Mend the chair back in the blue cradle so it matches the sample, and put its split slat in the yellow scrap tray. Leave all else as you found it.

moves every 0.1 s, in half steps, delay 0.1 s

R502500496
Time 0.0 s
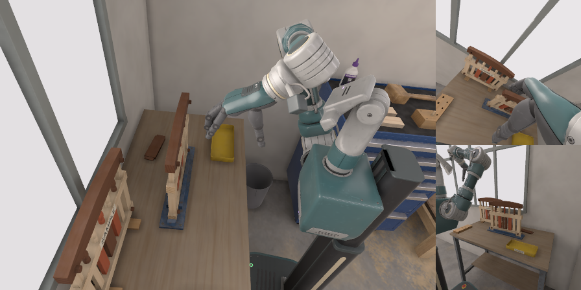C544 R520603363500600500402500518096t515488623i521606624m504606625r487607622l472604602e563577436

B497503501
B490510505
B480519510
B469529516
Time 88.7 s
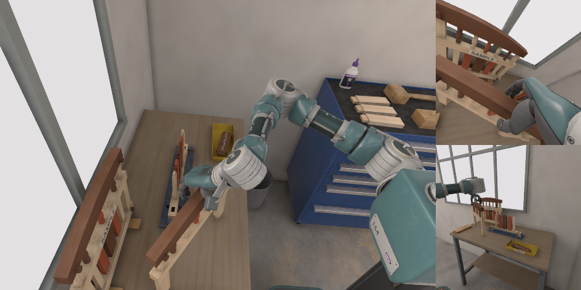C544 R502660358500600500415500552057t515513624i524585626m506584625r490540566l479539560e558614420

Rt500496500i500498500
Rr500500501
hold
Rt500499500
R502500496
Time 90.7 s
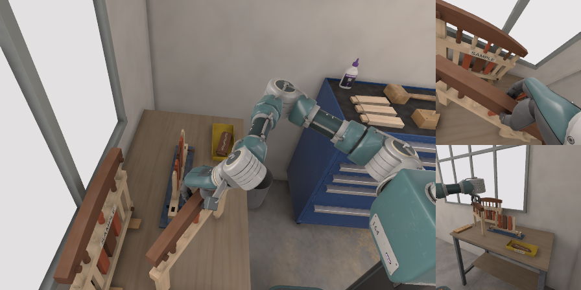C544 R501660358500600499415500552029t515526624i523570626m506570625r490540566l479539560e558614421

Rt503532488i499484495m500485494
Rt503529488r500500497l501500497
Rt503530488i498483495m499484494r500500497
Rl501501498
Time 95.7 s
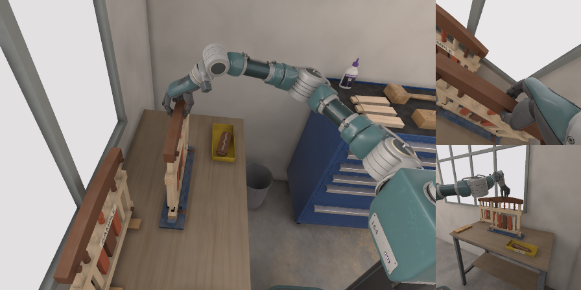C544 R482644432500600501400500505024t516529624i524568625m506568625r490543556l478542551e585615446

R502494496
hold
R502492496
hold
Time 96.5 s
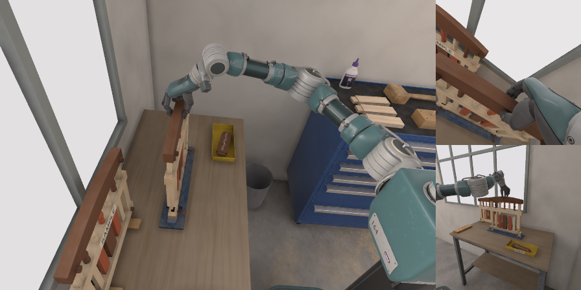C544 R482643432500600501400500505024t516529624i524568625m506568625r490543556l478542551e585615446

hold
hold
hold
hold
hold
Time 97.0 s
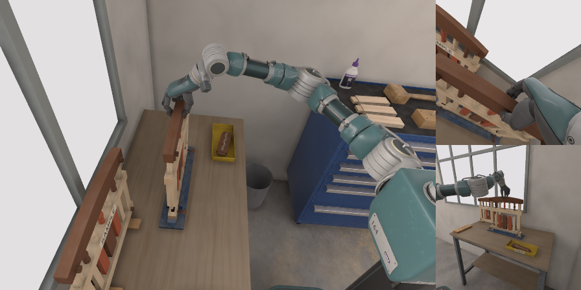C544 R482643432500600501400500505024t516529624i524568625m506568625r490543556l478542551e585615446

hold
hold
R504498497
R504504497500498500500
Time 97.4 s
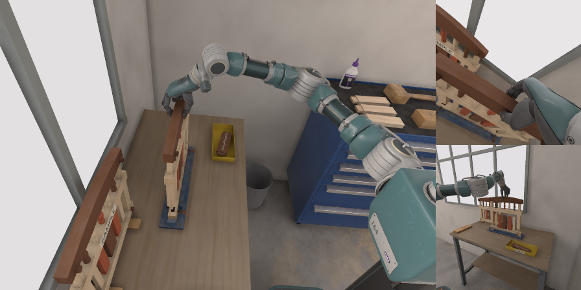C544 R482644432500600501400500505024t516529624i524568625m506568625r490543556l478542551e585615446

R504508497
R504506497
R504506497
R504506497
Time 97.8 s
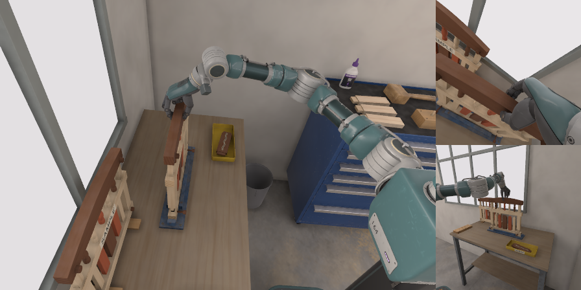C544 R482646432500600501400500504024t516529624i524568625m506568625r490543556l478542551e585616446

R504506497
R504504497
hold
R503500495
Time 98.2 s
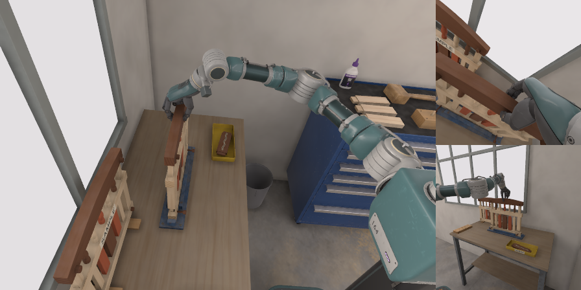C544 R482648432500600501400500505024t516529624i524568625m506568625r490543556l478542551e586617447

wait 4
R503496495
hold
R503494495
hold
R503492495
hold
R504490496
R504490497
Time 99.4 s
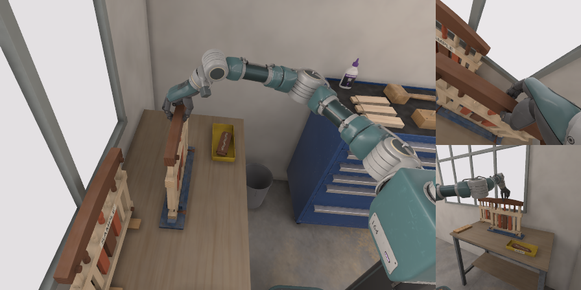C544 R482648432500600501400500504024t516529624i524568625m506568625r490543556l478542551e585617446

R504488497
R504486497
R504482497
R504480497
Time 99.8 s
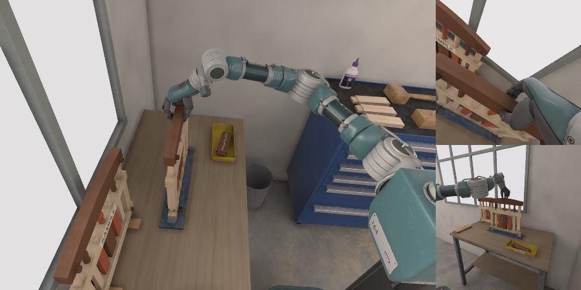C544 R482647432500600501400500504024t516529624i524568625m506568625r490543556l478542551e585617446

R504482497
R504484497
hold
hold
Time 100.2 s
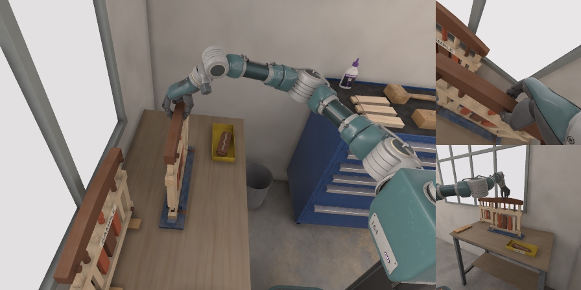C544 R482646432500600501400500504024t516529624i524568625m506568625r490543556l478542551e585616446

hold
hold
hold
hold
hold
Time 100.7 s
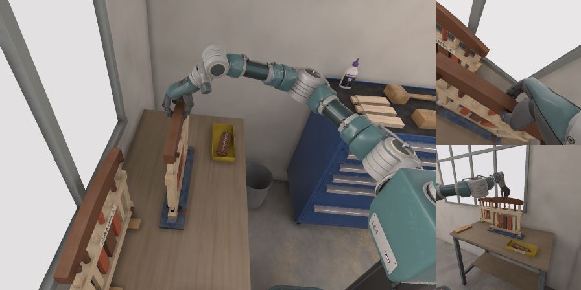C544 R482645432500600501400500504024t516529624i524568625m506568625r490543556l478542551e585616446

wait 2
R502494496
R502498496500498500500
R503500495
R504500496
R504502497
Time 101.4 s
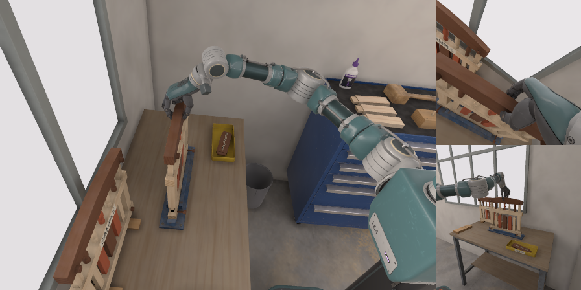C544 R482646432500600501400500503024t516529624i524568625m506568625r490543556l478542551e585617446

R504504497
R504506497
R504502497
hold
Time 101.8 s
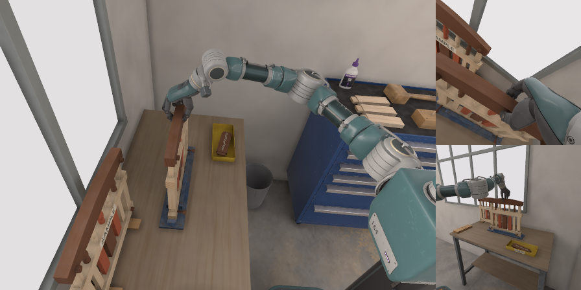C544 R482648432500600501400500504024t516529624i524568625m506568625r490543556l478542551e585617447

hold
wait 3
R503494495t502531487
R504496496
R504500496
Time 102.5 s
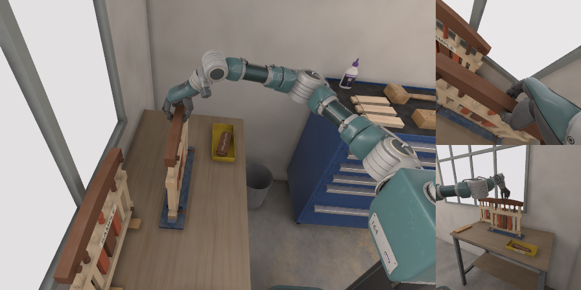C544 R482649432500600500400500504024t516529624i524568625m506568625r490543556l478542551e586618447

R505502498
R504508497
R504510497
R504512496
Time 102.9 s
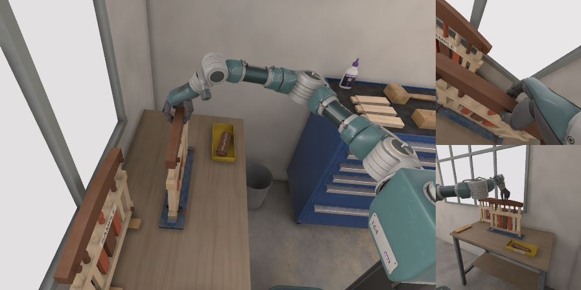C544 R482651432500600501400500504024t516529624i524568625m506568625r490543556l478542551e586618447

R504512496
R504516497
R503518499e500500500
R503514499
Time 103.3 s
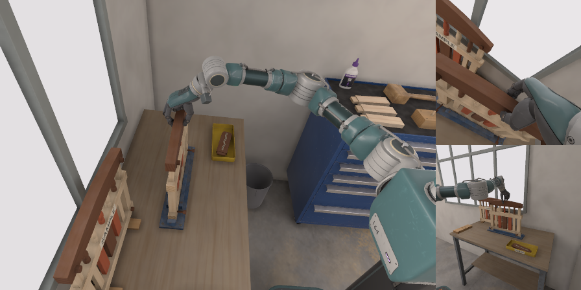C544 R482654431500600501400500504024t516529624i524568625m506568625r490543556l478542551e586619447

R501510498
R503506499
hold
hold
hold
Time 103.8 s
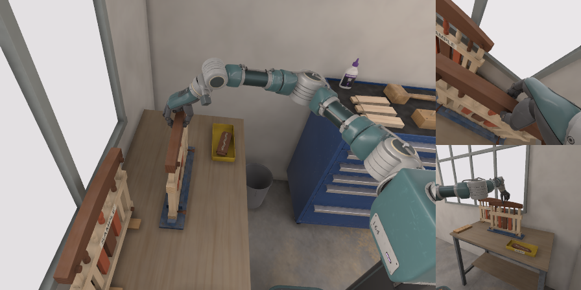C544 R482655431500600500400500504024t516529624i524568625m506568624r490543556l478542551e586619447

hold
R504502497
R504498497
R504496497
R504498497t502524491i498488497m499488495
Rt500508498i499496499m500496499
Rt500499500i500501500m500501500
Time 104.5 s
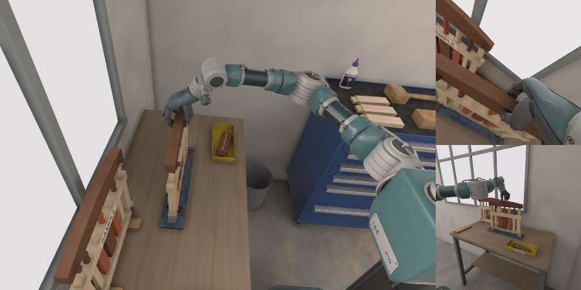C544 R482655431500600501400500503024t516529624i523568625m506568625r490543556l478542551e586619447

Rt500499500m500501500
Rt500499500i500502500m500502500
Rt500498500i500502500m500502500
Rt500493500i500506500m500505500r500499501l500499501
Rt500493500m500505500r500500503
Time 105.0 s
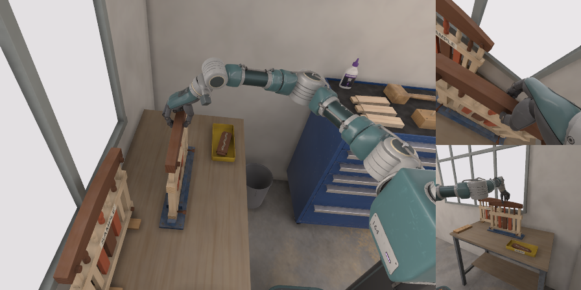C544 R482655432500600501400500504031t515526624i523571625m506571625r490543556l478542551e586619447

Ri500502500m500503500r500499505l501498505
Ri500499500m500499500r500497505l501499504
Rm500499500r500498506l501498504
Rl501499503
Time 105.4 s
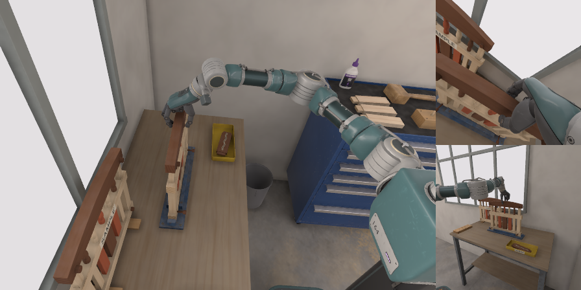C544 R482655432500600501400500504040t515520624i524575625m506575625r490542561l478540555e586619447

Rr500500502
Rr500500502l500500502
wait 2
R503494499t500494500i500507500m500507500l500501501
R503488499t500491500i500509500m500509500
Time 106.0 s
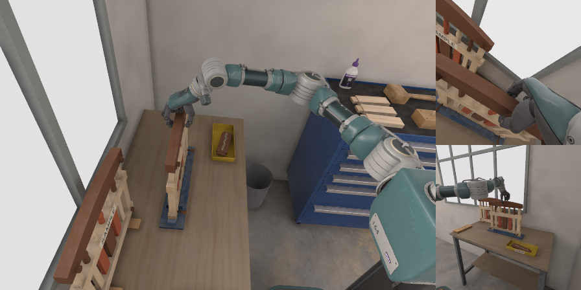C544 R482655431500600501400500504040t515519624i524574625m506574625r490540566l479538559e586619447

R504476497
R509468495
R515462496
R520460496
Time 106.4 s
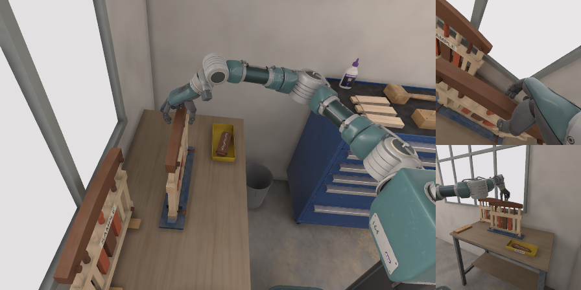C544 R483650431500600501400500504057t515511624i524583625m506583625r490540566l478539560e586618447

R521464497
R521474497
R517484497
hold
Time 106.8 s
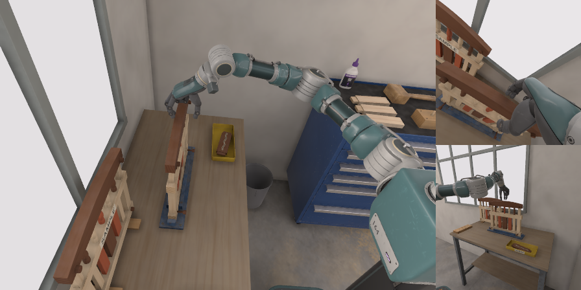C544 R487644431500600501400500504057t515511624i524583625m506583625r490540566l478539560e589616448

R505496498
R504498497
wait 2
Rt500499501i500501501m500499500
Rt499495501i498507501m499489497
Rt500487501i495515501m499469479
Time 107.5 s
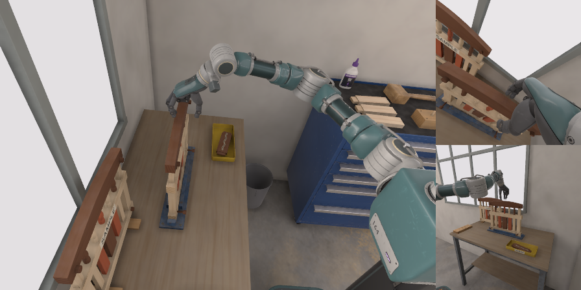C544 R487643431500600501400500504058t515510624i524584626m506582625r490540566l478539560e589616448

Rt500482499i494519498m499464461
Rt501483498i494514497m500475457
Rt500490498m501492473
Rm501498492
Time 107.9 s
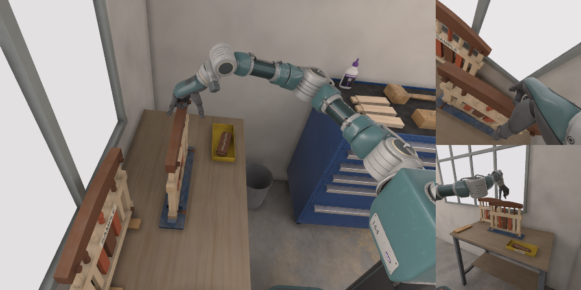C544 R487643431500600501400500504068t515490624i517602625m505544581r490540566l478539560e589616448

Rm500500496
Rm500500497
R505500498499500502500t500509501i500495501
R511500501499504502500
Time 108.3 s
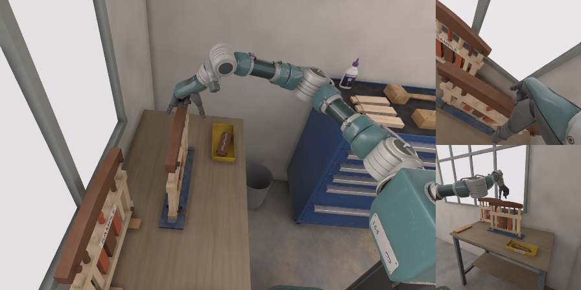C544 R487643431500600501400500504071t515488623i516605624m506544575r490540566l478539560e589616448

R520502505496508503500t500508501i500495501
R529504510493514505500t500506500i500499499
R539508515490518506500t500505500
R547510517488522507500t500505500
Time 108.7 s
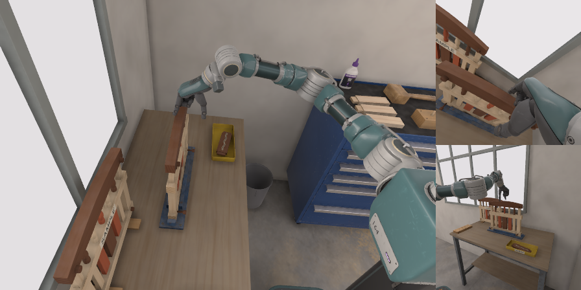C544 R491644433497600497401497511054t515499624i516594627m506544574r490540566l478539560e593617451

R549514518485524508500t500504498i499504498
R547516519485526508500t500506494
R543520521485528508500t500505493i500508498
R538528523485530508500t500503494i500509498
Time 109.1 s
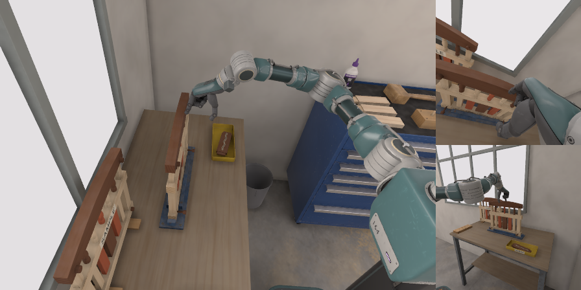C544 R500647437490599488404494528047t515507621i515593627m506544574r490540566l478539560e605620455

R533542528482532509500t500505491
R525554530480536513500t500506491
R520562532479540512500t500506492
R516566530479540512500t501506495
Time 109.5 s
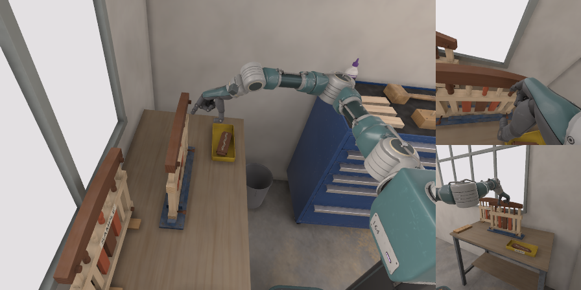C544 R505656443479596479414492551044t516513610i515602625m506544574r490540566l478539560e616623458

R516566530479540512500t501508497
R516568530478540514500t501505499
R517568533479542514500t500505500
R515568532479542514500
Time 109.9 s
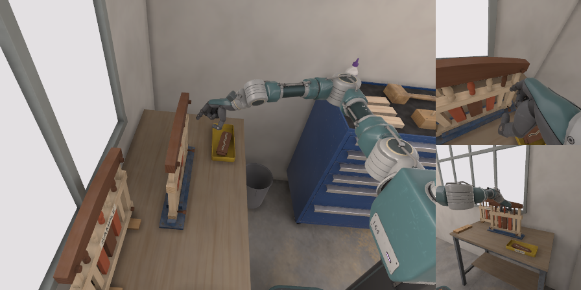C544 R508670449464589473432495573037t517521607i515602625m506544574r490540566l478539560e624625458

R515566532478540514500
R514568529478540514500
R516570530478542514500
R514570529478542514500t500495500i500498501
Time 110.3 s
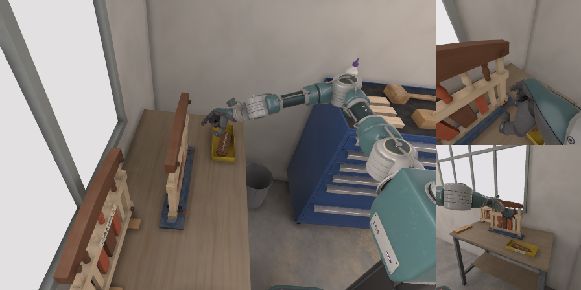C544 R510684456448581472456502590035t516523607i515602625m506544574r490540566l478539560e626626458

R514568531478542514500t500502498i500486503m500500498r500500499l501500499
R511566528479538512500t500498500i500498501m500499500r500500501l501500500
R504564524481534511500t500501500i500501499m500500501
R494562521487528509500i500506498m500500501r500500501
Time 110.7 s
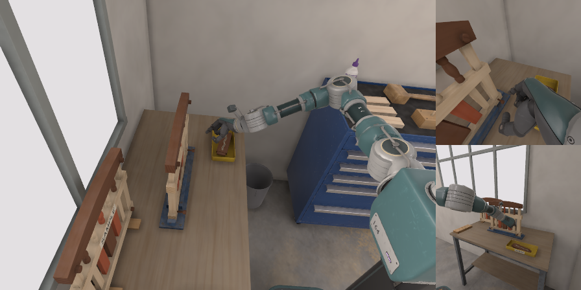C544 R512697463435572477481514597031t516522606i515593627m506543574r490540566l479539559e624627458

R485560517490522506500e451518496
R479558514491516505500i500503498e448516492
R473554514494512504500i500504498
R474556512496510504500i500501500r500500499
